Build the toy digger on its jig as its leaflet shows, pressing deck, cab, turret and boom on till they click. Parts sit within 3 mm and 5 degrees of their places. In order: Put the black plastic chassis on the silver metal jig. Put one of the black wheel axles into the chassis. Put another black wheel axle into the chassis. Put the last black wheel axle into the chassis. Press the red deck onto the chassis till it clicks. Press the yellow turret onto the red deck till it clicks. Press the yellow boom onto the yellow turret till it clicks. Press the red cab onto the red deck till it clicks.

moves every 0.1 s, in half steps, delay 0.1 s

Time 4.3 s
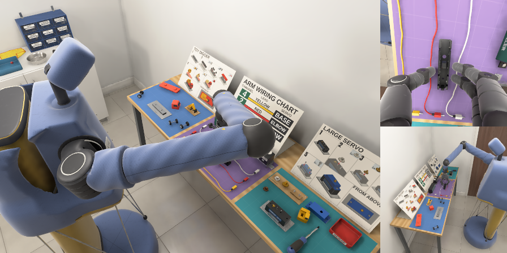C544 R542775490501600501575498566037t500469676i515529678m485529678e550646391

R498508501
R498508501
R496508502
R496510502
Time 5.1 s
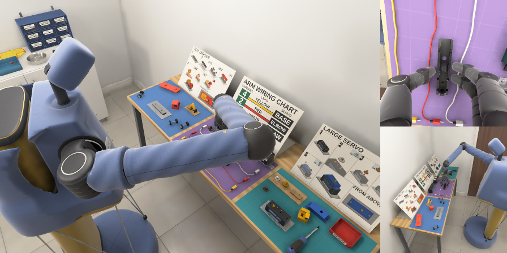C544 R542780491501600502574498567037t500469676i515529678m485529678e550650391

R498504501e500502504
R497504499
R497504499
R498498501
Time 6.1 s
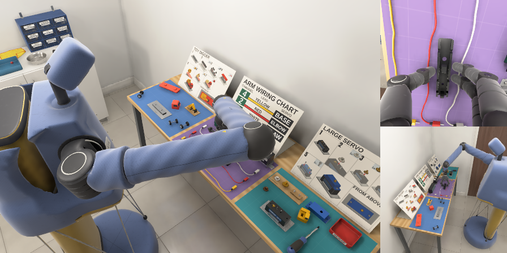C544 R542781491501600502574498567037t500470677i515529678m485529678e550650392

Rt500504500i500496500m500496500
Rt500505500
Rt500506500
Rt500505500i500496501m500496501
Rt500501499i500496500m500496500
Rt500504499i500499500m500499500
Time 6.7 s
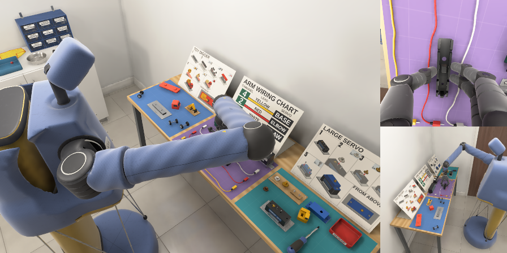C544 R542781491501600502574498567029t500473677i515524678m485524678e550650392

Rt500508497i500496498m500496498
Rt500513496i500494497m500494497
Rt500513496i500492497m500492497
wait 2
R496476502500492500500
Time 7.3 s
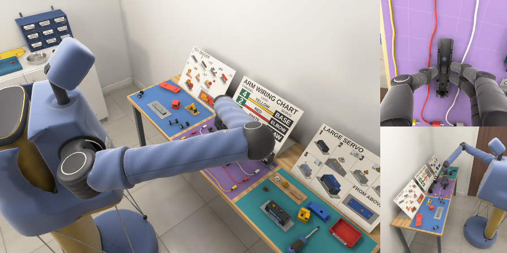C544 R542781491501600502574498567027t500475676i515525677m485525677e550650392

R491454505500480500500
R481444515500462500500
R466446525500446500500e485454524
R458456532500438500500e484454534
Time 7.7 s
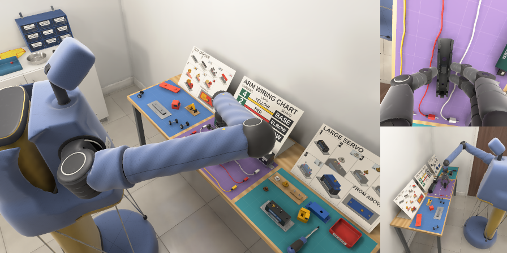C544 R540772492501600502559498581027t500475676i515525677m485525677e548642393

R455466535500436500500
R455474535500436500500
R454478534500438500500
R454482534500438500500e484474543
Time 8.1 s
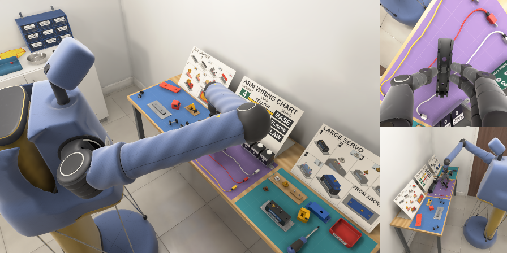C544 R530766500500600502515498599027t500475676i515525677m485525677e545634401

R455484535500438500500
R457484534500440500500
R456486533501438502500
R456486533501438502500e482476542
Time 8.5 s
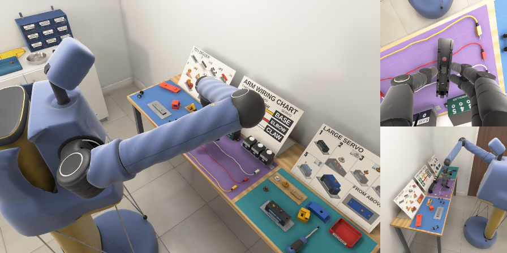C544 R521763507499600502469498595027t500475676i515525677m485525677e542629411

R458486532500438500500
R456486533500438500500
R458488532500438500500
R457486534500438500500e475476543
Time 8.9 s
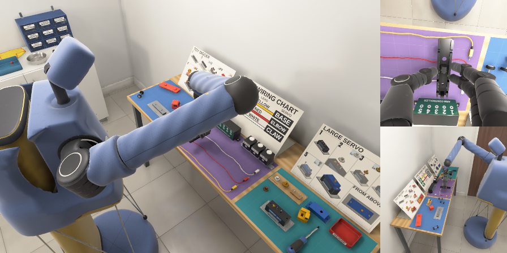C544 R512760514498600501429498570027t500475676i515525677m485525677e537623420

R457486534500438500500e472474545
R456486533500438500500e472476545
R456486533501438502500e473478542
R454486534501438502500
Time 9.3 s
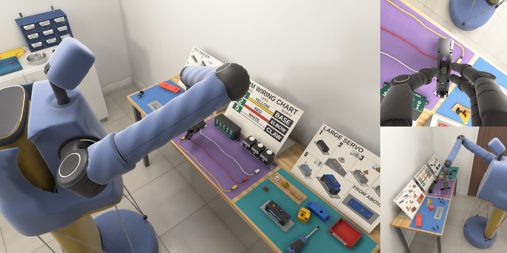C544 R503758521498600500405498530027t500475676i515525677m485525677e530617430

R455486535500438500500
R452484537500438500500
R450486538500438500500e462476548
R448484539503438501500e458474548
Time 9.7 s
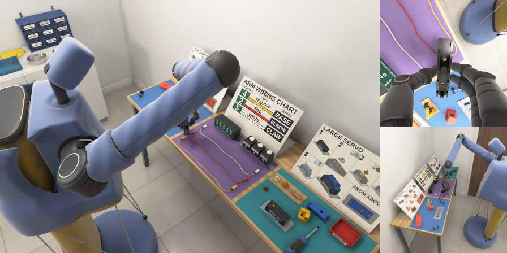C544 R493755529498600499401498483027t500475676i515525677m485525677e522612441

R448484539503440501500
R454486534500450500500
R462488527500460500500
R478494514500478500500
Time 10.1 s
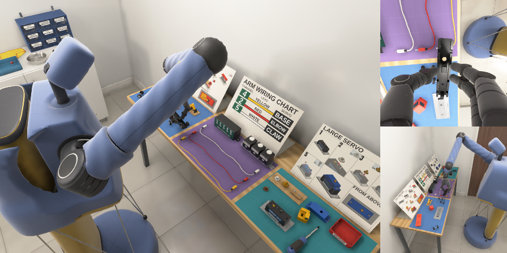C544 R483752536498600499417498445027t500475676i515525677m485525677e513607450

hold
hold
hold
hold
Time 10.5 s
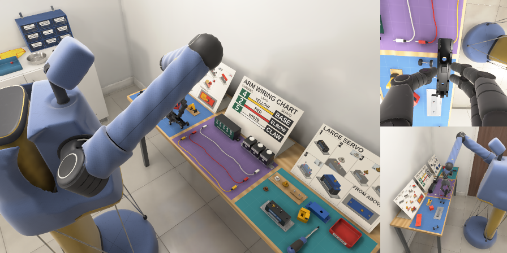C544 R482752537498600499420498440027t500475676i515525677m485525677e513607450

hold
B500503501
B500511504
R497498504 B500523508
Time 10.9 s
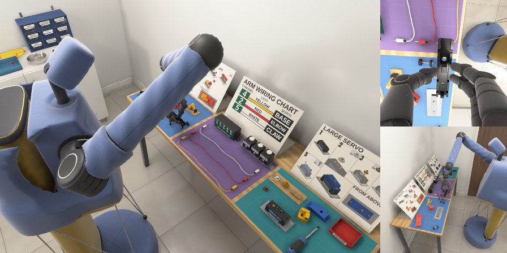C544 R482752538498600499420498440027t500475676i515525677m485525677e512607453

B500536513
B499546517
B499554520
B499560523
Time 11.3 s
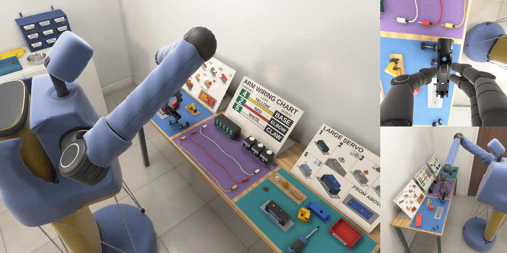C544 R471752559498600499423498436027t500475676i515525677m485525677e504607478

B499563524
B498565524
B498564523
B499559522
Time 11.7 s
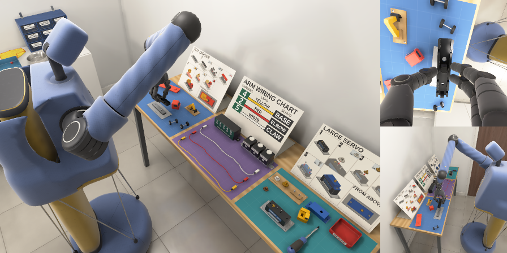C544 R451752590498600499428498431027t500475676i515525677m485525677e490607511

B500551519
B500542516
B499532512
B499519507
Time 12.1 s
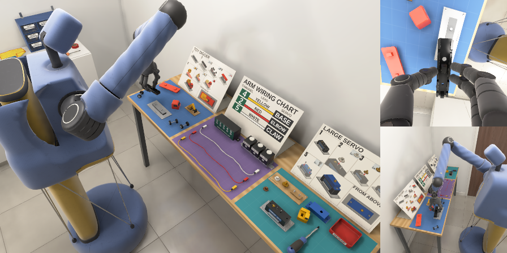C544 R435752614499600498431498427027t500475676i515525677m485525677e480607534

hold
hold
hold
hold
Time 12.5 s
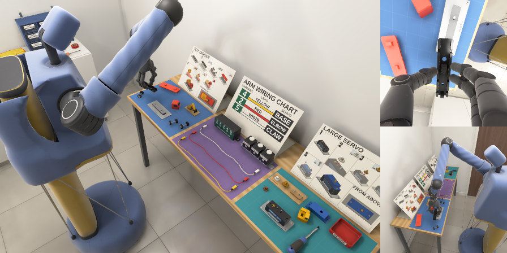C544 R433752616499600498432498427027t500475676i515525677m485525677e478607536

Rt500510497i500491497m500491497
hold
hold
hold
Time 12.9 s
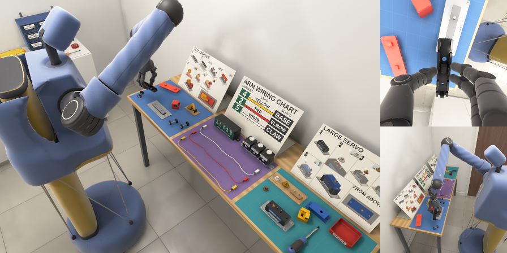C544 R433752617499600498432498427027t500475676i515524677m485524677e478607536

R504494491
R512496480500504500500
R526514463500508500500
R538536448500510500500
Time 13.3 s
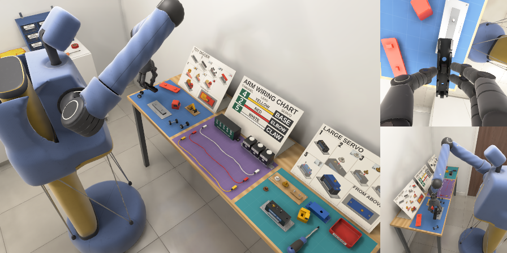C544 R435752614499600498430498428027t500475676i515524677m485524677e482607532

R547550436500512500500e551526464
R548554433500516500500
R543554436499514498500
R536550444499512498500
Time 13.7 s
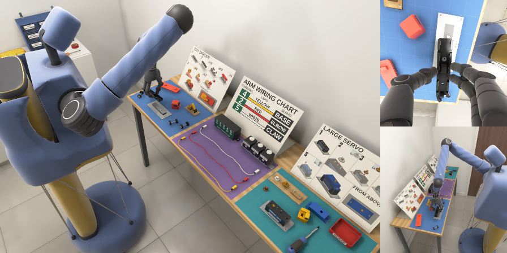C544 R445763600498600499424498436027t500475676i515524677m485524677e493613525

R526540463500508500500
R515532478498504501500
R506518490e505510502
R499502498499502498500
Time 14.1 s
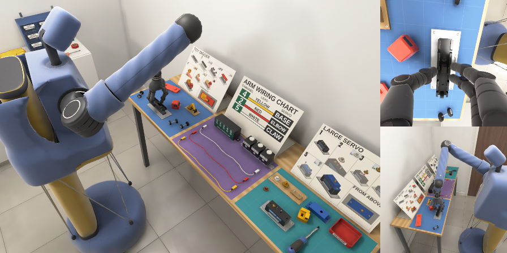C544 R451772592498600498420497439027t500475676i515524677m485524677e498618522

hold
hold
hold
R498502501
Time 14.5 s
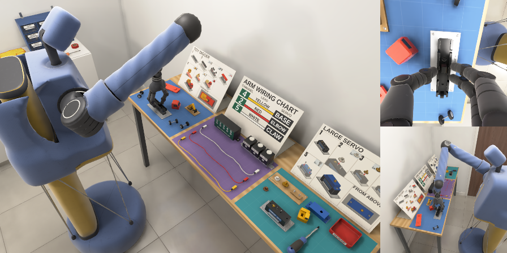C544 R451772592498600498420498440027t500475676i515524677m485524677e497617522

R496506500
R495508498
R497508499
R497506499
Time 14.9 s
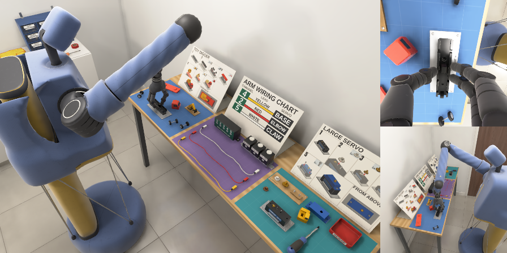C544 R450774592499600498420498440027t500475676i515524677m485524677e498619523

R497506499
R498506501
R498508501
R498508501
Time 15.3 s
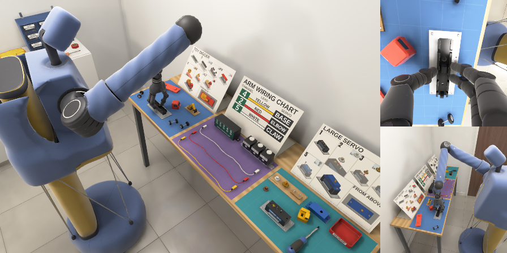C544 R450775592499600498420498440027t500475676i515524677m485524677e498620524

R498506501
hold
hold
Rt500508498i500494498m500493498
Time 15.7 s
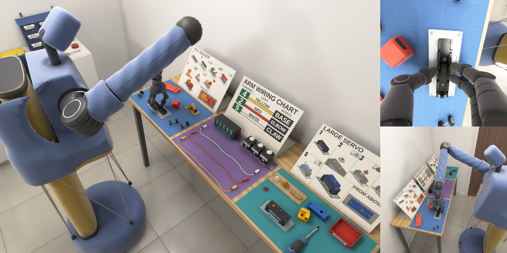C544 R450777592499600498420498440028t500474677i515525677m485525677e498621524

Rt500503499i500498499m500498499
R498496501t500499500i500501500m500501500
Rt500498500i500502500m500502500
Rt500497500i500503500m500503500
Rt500496500i500504500m500504500
hold
Rt500497500
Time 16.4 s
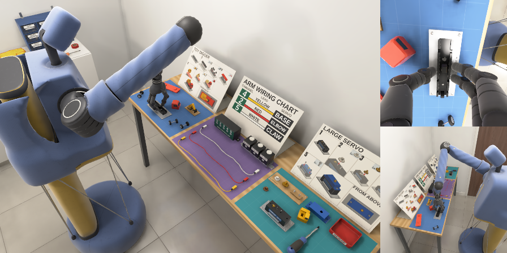C544 R451777592499600498420498440036t500470677i515529677m485529677e498621524

R497496499t500496500i500504501m500503501
R499480498t500488500i500512501m500512501
R503464494502502499500t500486500i500514501m500514501
R518460474500508500500i500511500m500511500
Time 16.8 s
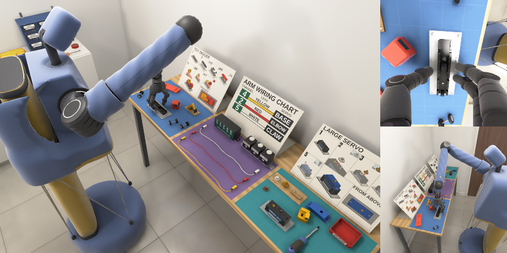C544 R451773592499600499420498441057t500459677i515539679m485539679e498618521

R531466452500512500500e522474440
R546476434500516500500e532480424
R555486425500518500500e539490413
R559494420498520501500e540498410
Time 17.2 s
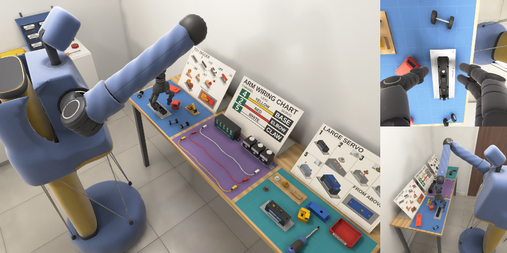C544 R461768578499600499413498450067t500454677i515544678m485544678e505614505

R558498421498520501500e537500412
R551502430500516500500e533504421
R543504441499514498500
R531508456497510499500
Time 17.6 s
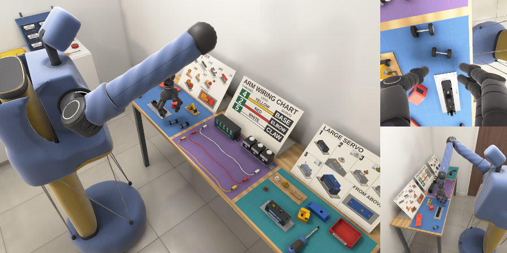C544 R472768563498600500408498461067t500454677i515544678m485544678e512614488

R521510471499506498500
R510506485499504498500
hold
hold
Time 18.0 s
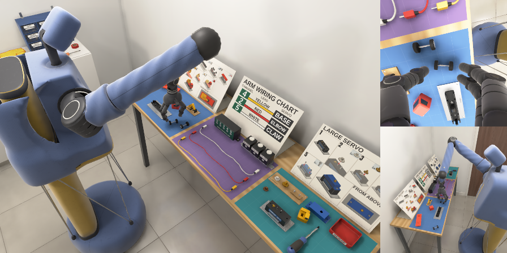C544 R476770559498600499406498465067t500454677i515544678m485544678e514615484

hold
hold
R499510498
R499524498
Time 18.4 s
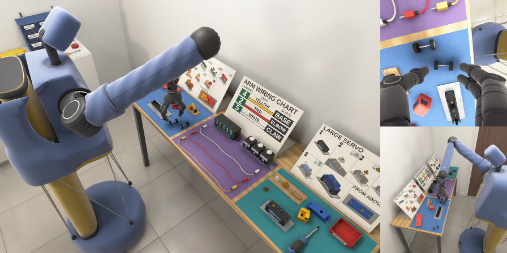C544 R476771559498600499406498465067t500454677i515544678m485544678e514616484

R497534499e524548498
R497536499e532566492
R497534499
R498524501
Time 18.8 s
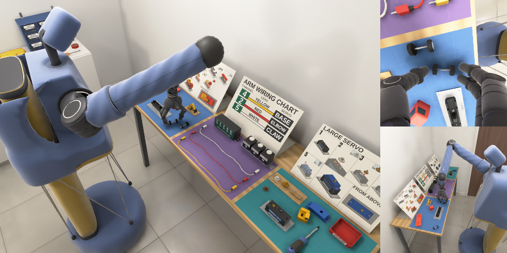C544 R476779558498600499406498465068t500454677i515544678m485544678e518626484

R496510502
hold
hold
hold
